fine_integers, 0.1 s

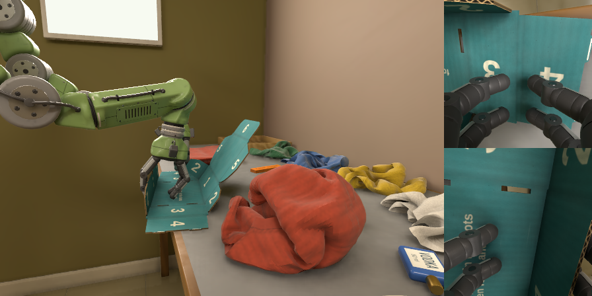R 475 -65 19, -20 0 -98, -98 -1 20, 48, tips 19 -25 143, 18 38 147, -18 34 146, -18 -25 144. L 561 155 35, -3 -28 -96, 14 95 -28, 16, tips 18 16 146, 18 -16 146, -18 -16 146, -18 16 146. Base. Camera 428 -740 241, 30 94 -16, 95 -30 0
47458,-6516,1947,21248,-21053,-2068,4757,1863,-2546,14345,1842,3811,14696,-1842,3391,14624,-1842,-2477,14401,56057,15529,3451,-2212,-30920,4504,1552,1822,1593,14633,1842,-1559,14633,-1842,-1606,14647,-1842,1606,14649,0,0,0

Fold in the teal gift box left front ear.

47331,-6616,1036,21201,-20914,-2235,5363,1854,-3607,14636,1842,3367,14654,-1842,3379,14623,-1842,-3446,14600,52798,17720,3458,-2269,-31190,3801,1569,1823,1580,14630,1842,-1562,14631,-1842,-1580,14651,-1842,1585,14670,-2,2,3
